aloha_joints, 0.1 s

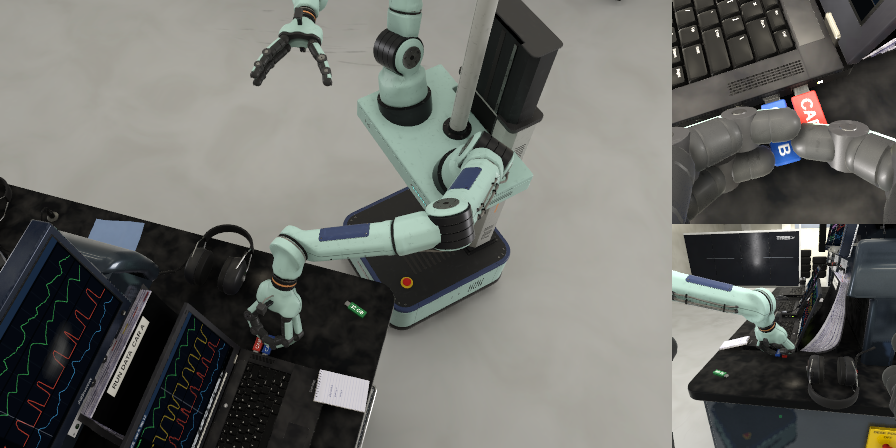R joints -7 -20 -11 139 71 55 -45, 455 -113 1313, 60 80 -7, 79 -60 -9, 152, tips 0 -92 177, 15 90 178, -15 90 178. L joints 29 46 46 85 112 -74 5, 783 369 1003, 46 32 -83, 51 -86 -5, 2, tips 0 16 160, 15 1 155, -15 -18 162. Torso joints 502. Camera 879 942 2546, -23 -44 -87, -88 47 -1
[0.506, 0.801, 0.809, 1.481, 1.948, -1.297, 0.083, 0.01, 0.000, 0.016, 0.160, 0.015, 0.001, 0.155, -0.015, -0.018, 0.162, -0.129, -0.342, -0.190, 2.432, 1.243, 0.962, -0.792, 1.00, 0.000, -0.092, 0.177, 0.015, 0.090, 0.178, -0.015, 0.090, 0.178, 0.502]

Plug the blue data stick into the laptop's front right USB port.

[0.506, 0.803, 0.809, 1.479, 1.948, -1.296, 0.081, 0.00, 0.000, 0.007, 0.155, 0.015, 0.002, 0.154, -0.015, -0.007, 0.156, -0.133, -0.322, -0.163, 2.429, 1.272, 0.927, -0.786, 1.00, 0.000, -0.089, 0.177, 0.015, 0.088, 0.178, -0.015, 0.088, 0.178, 0.502]
